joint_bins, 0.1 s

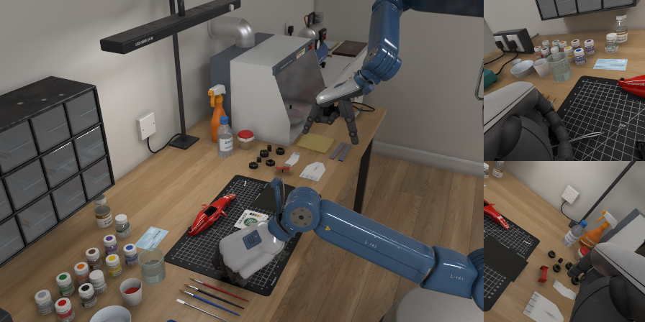R joints 88 29 -110 129 -141 85 -71, 566 -19 929, -1 0 -100, 100 0 -1, 99, tips 21 -16 175, 21 148 176, 9 62 105, -14 57 94, -30 55 84. L joints -4 13 17 111 4 -70 45, 637 490 760, 25 -21 -94, -64 -77 0, 0, tips 25 -55 154, 27 -73 156, 9 -64 89, -15 -61 80, -31 -59 72. Torso joints 427. Camera 238 1201 1568, 40 -76 -51, -89 -46 -1

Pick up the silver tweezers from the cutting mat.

127 125 130 125 128 127 129 159 128 130 128 128 125 129 128 128 128 128 128 128 128 128 128 128 128 128 129 128 127 128 0 128 128 128 128 128 128 128 128 128 128 128 128 128 128 128 128
